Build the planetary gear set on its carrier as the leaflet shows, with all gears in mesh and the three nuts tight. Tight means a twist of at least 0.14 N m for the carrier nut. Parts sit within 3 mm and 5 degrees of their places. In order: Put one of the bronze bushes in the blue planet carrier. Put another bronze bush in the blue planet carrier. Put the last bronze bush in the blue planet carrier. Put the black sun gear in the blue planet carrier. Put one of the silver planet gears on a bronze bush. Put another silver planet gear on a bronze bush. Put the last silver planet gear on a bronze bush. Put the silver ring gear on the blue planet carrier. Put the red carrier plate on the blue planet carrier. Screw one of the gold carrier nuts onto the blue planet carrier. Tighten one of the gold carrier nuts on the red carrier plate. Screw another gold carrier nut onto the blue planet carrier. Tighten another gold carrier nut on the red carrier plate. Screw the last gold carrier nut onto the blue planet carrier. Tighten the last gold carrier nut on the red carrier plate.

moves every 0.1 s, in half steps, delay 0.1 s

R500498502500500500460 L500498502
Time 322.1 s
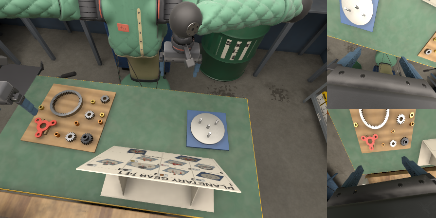C560 R386625319500600500600500497110e303590414 L516628363500600500400500503110e624594425

R503502504500502500460 L506498503
R511508508500502500460 L515500506500498500500
R524520513500504500460 L535506509500494500500
R540532517500508500466 L559512512500492500500
R555546524500512500500 L580516517500490500500e544540548
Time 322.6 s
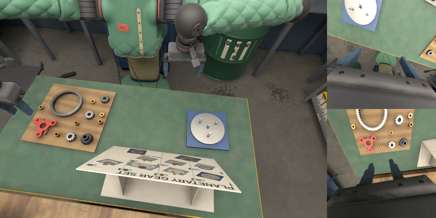C560 R390629321500600500600500495032e304591413 L521629364500600500400500500110e626597427

R569556529500514500500 L594520519500488500500e550546561
R574564532500516500500 L602522520500486500500e550554565
R574564532498516500500 L602524520500486500500e546558565
R574568532500516500500 L604524520500486498500e543556568
R574568532500516498500 L604524522500486498500
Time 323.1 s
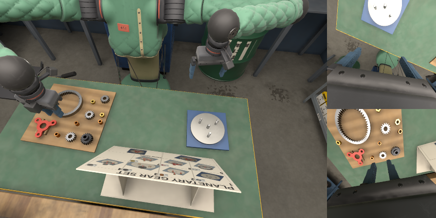C560 R408645328499600500598501481030e308593408 L547636369499600500401499489110e640610445

R572566532500516498500e538510461 L602522522500486498500
R570566532500516498500e540508461 L600522519500486498500
R568564531500516500500e544508457 L602522520500488500500
R563560529500514500500e542512459 L602522520500488500500
R547552522498510498500 L602522520498486498500
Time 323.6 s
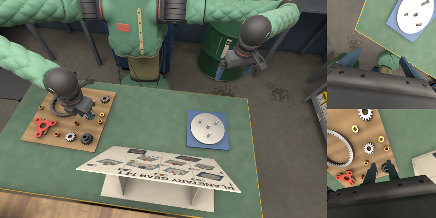C560 R427663336499600500594501467030e317594399 L574643374499600500403499477110e649626465

R528546514498506498500 L602522520500486498500
R509532505 L600520519500486498500
R501522504 L602522520500486498500
R498510502 L604522520500486498500
R498502502500500500500 L600522521500486498500
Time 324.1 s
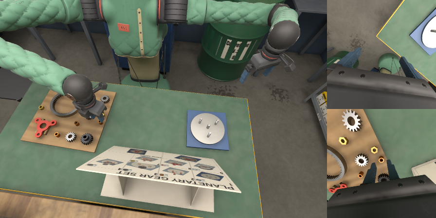C560 R433673338500600500593500463030e320597394 L602649379500600500407500465110e653640483

L598522519498486500500
L592520518498488500500e499532536
L577514516500490498500e499528524
L559510512500492498500
L537504507
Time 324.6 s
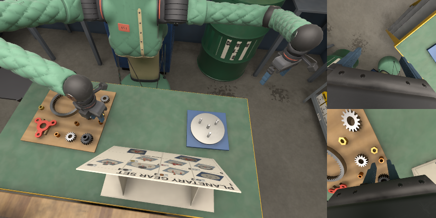C560 R433673338500600500593500463030e320598394 L626655383500600500411500454110e653650495

R498498502 L521504507500498498500
hold
L502496502500498500500
hold
L498496502
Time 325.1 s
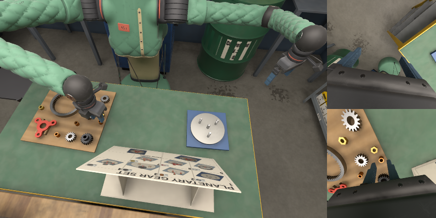C560 R433673338500600500593500463030e320598394 L631656384500600500412500452110e653652497

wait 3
R497494504 L496494503
L496492503
R497496504
hold
hold
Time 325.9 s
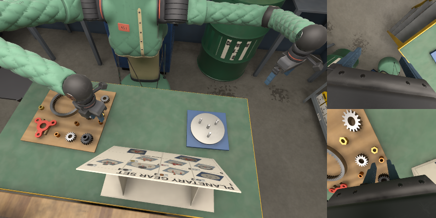C560 R433672339500600500593500463030e320597394 L630656384500600500412500452110e653651497

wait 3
R498508502
R498522502
R498536502
R498540502e510518485
R498532502e510514487
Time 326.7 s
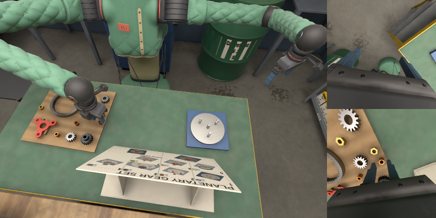C560 R432677338500600500593500463030e320600394 L630656384500600500412500452110e653651497

R500518502e510510489
R499508504
hold
hold
R498496502502500500470
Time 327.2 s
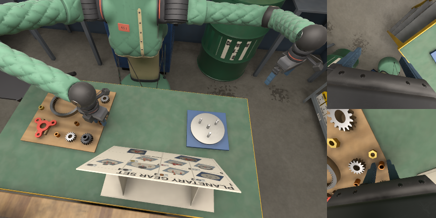C560 R433682338500600500593500463030e321601393 L630656384500600500412500452110e653652497

hold
hold
hold
hold
hold
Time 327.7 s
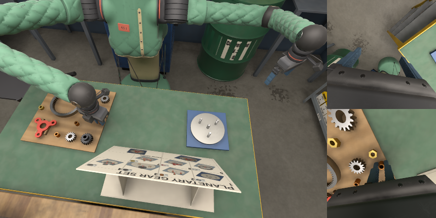C560 R432682338500600501593501463016e321601393 L630656384500600500412500452110e653652497

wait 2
R498486502
R498470502
R500446502
R500428502e507472505 L497496504
R508422501e514466504
R520426499
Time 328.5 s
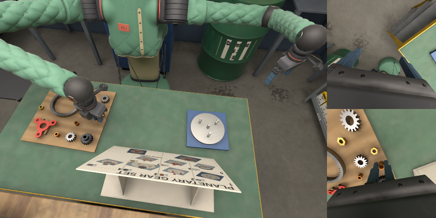C560 R433673338500600501593501463016e321598394 L630656384500600500412500452110e653652497

R545452496500500500500
R572474491
R592490488e588490449
R605496486e600490447
R611496487e606492448
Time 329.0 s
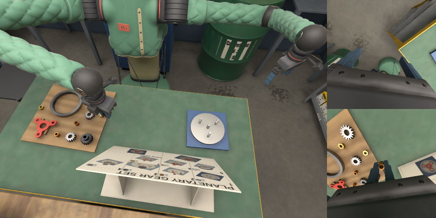C560 R447662336500600501593501463015e333591389 L630656384500600500412500452110e653651497

R611496487e608500450
R611496487e609504454
R609498486e610506458
R609498486e614508463
R611498487e615510467
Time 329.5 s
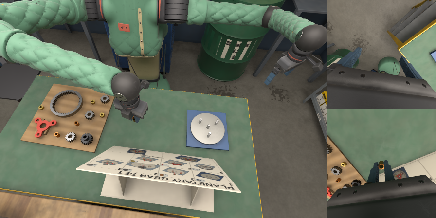C560 R477662332500600501593501463015e359589378 L630656384500600500412500452110e653651497

R609498488e615514471
R609496488e621516474
R607496486e618518479
R611496487e621522484
R611496487e625526488
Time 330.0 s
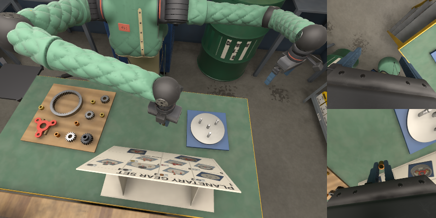C560 R506662329499600501593501463015e388591372 L630656384500600500412500452110e653651497

R611498487e628530493
R609496486e629530499
R607496486e628532505
R601496487e626534511
R586500489
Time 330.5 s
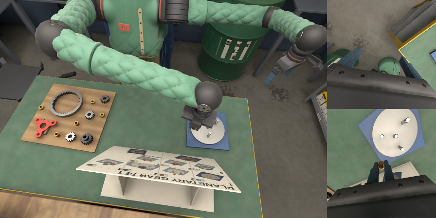C560 R536662325500600501593501463015e418596372 L630656384500600500412500452110e653651497

R559510494
R535520497
R512520498
R500514500
hold
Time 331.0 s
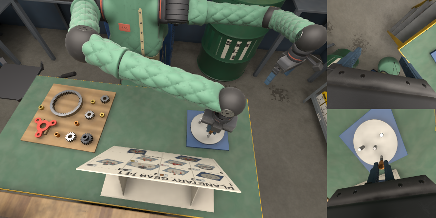C560 R551666322500600501593500463015e434601374 L630656384500600500412500452110e653651497

hold
hold
hold
hold
hold
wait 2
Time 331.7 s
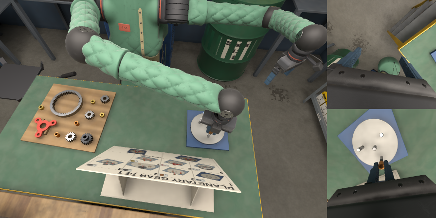C560 R551667322500600500593500463015e434602373 L630656384500600500412500452110e653651497

R498504502
R498510502
R497514504
R497514504
R498522502
R498530502
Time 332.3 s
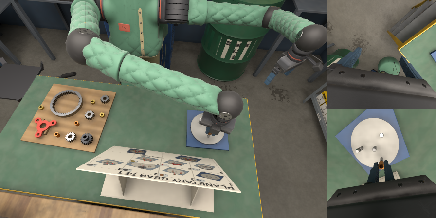C560 R551670323500600500593500463015e434603373 L630656384500600500412500452110e653651497

R498534502
R496530501
R496520501
R498510502
hold
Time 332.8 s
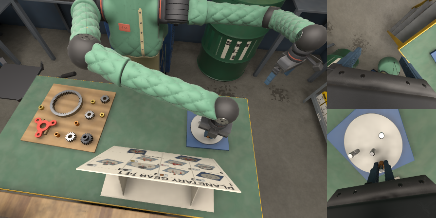C560 R551678323500600501593500464015e434607372 L630656384500600500412500452110e653651497

hold
hold
R498500502500500500511
hold
hold
R498496502
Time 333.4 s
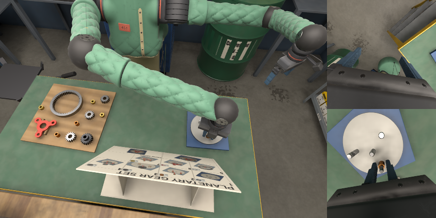C560 R551679323500600501593500463026e434608372 L630656384500600500412500452110e653651497

R497488504
R497478504
R498460502
R498436502e520480513
R490424503500502500500
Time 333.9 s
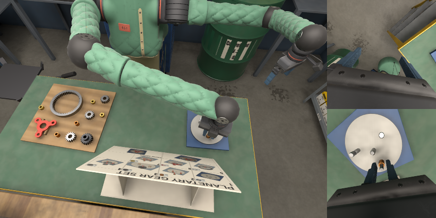C560 R551675323500600501593500463026e434606372 L630656384500600500412500452110e653651497

R475430505
R451452506500506500504
R424476510500508500500
R404492511500510500500
R393500512500510500500
